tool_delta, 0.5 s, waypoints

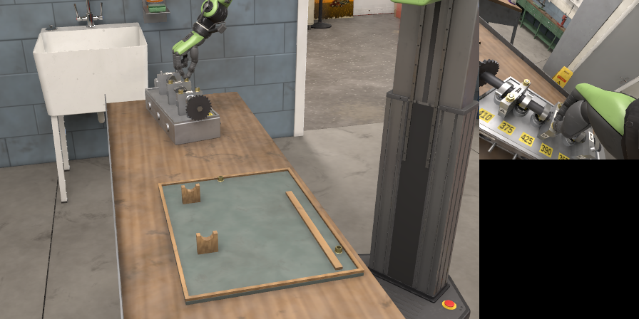R -180 539 1782, -1 100 3, -94 0 -35, 0, tips 15 42 123, 17 54 124, 7 45 70, -11 42 62. Base. Camera 1562, -1 43 90, 100 1 0

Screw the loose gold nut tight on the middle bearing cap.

R498498502500500500508t496490502i503509501m500500499r500500500 B500500499
